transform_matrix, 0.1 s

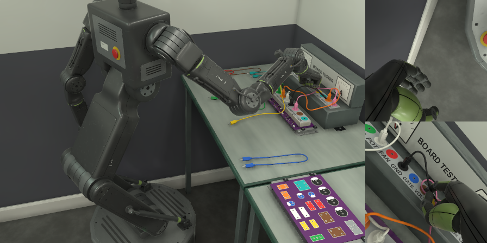R 622 -370 892, 7 -4 -100, 98 -17 7, 0, tips 33 78 95, 29 110 121, 5 40 64, -10 37 59, -22 37 54. L -161 304 439, -69 -32 -65, -40 -58 71, 36, tips 15 -21 124, 21 -72 126, 4 -73 125, -12 -73 122, -27 -75 109. Base. Camera -649 -1121 1668, 52 65 -55, 77 -63 -1
right matrix: 0.168 0.984 0.065 0.622 0.985 -0.166 -0.043 -0.370 -0.032 0.072 -0.997 0.892; gripper: 0.000; thumb: 0.033 0.078 0.095; index: 0.029 0.110 0.121; middle: 0.005 0.040 0.064; ring: -0.010 0.037 0.059; little: -0.022 0.037 0.054
left matrix: 0.607 -0.399 -0.687 -0.161 -0.746 -0.585 -0.319 0.304 -0.275 0.706 -0.652 0.439; gripper: 0.036; thumb: 0.015 -0.021 0.124; index: 0.021 -0.072 0.126; middle: 0.004 -0.073 0.125; ring: -0.012 -0.073 0.122; little: -0.027 -0.075 0.109
base: 0.000 0.000 0.000

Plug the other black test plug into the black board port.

right matrix: 0.169 0.984 0.063 0.603 0.985 -0.166 -0.042 -0.362 -0.031 0.070 -0.997 0.892; thumb: 0.033 0.079 0.095; index: 0.029 0.110 0.122; ring: -0.010 0.038 0.059; little: -0.021 0.038 0.055
left matrix: 0.607 -0.400 -0.686 -0.161 -0.746 -0.585 -0.319 0.304 -0.274 0.705 -0.654 0.439; gripper: 0.037; thumb: 0.015 -0.021 0.125; little: -0.027 -0.076 0.110
